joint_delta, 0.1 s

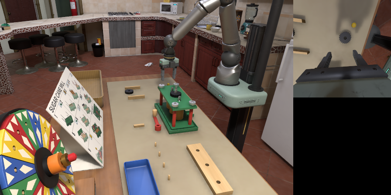R joints -29 18 -35 123 15 43 61, 443 -15 108, 0 0 -100, -98 -21 0, 69. Torso joints 507. Base. Camera 854 1173 592, -20 -87 -45, -98 22 1

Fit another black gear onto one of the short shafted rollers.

R559525510520530461425503 B500500500
